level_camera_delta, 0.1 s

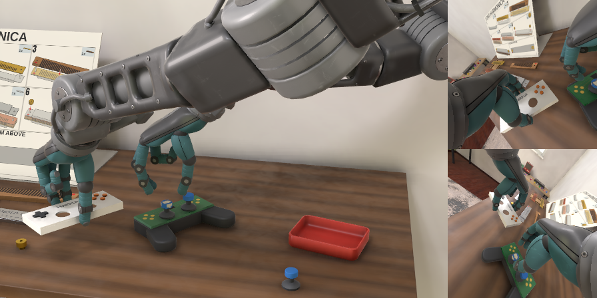R -92 417 943, 0 100 -1, -97 0 23, 38, tips 15 20 125, 24 73 126, 7 73 125, -10 40 66. L -226 422 870, 0 100 0, 65 0 -76, 51, tips 15 -12 125, 24 -78 125, 6 -78 125, -10 -42 56. Camera 496, 0 35 94, 100 0 0

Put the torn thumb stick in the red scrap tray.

R501513500500500501489t500506500i500493500m500495500r500500500 L500500500500500500485t505449481i497528492m499527491r500500500
